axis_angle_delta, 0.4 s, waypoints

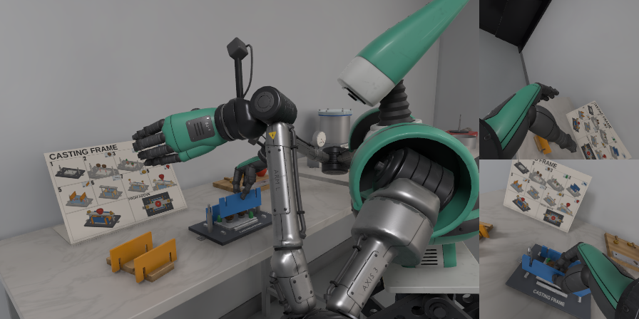R 463 -168 117, 17 29 -94, 87 -50 1, 1, tips 15 37 124, 23 54 125, 6 53 125, -10 43 56, -22 42 51. L 465 252 373, 68 -70 -23, -69 -71 14, 96, tips 15 12 123, 21 -106 124, 4 -106 125, -13 -107 122, -28 -104 102. Base. Camera 156 823 455, 29 -93 -21, -96 -29 -4

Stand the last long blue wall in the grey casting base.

right position: -0.8 -1.4 -3.4; rotation: 0.08 0.01 -1.00 0.7; gripper: 0.0; thumb: 0.0 1.4 -0.5; index: 0.0 -0.6 -0.2; middle: -0.1 -0.7 -0.4; ring: 0.0 0.0 0.0; little: 0.0 0.0 0.0
left position: 0.0 0.0 0.0; rotation: 0.11 -0.04 0.99 0.1
base: 0.0 0.0 0.0
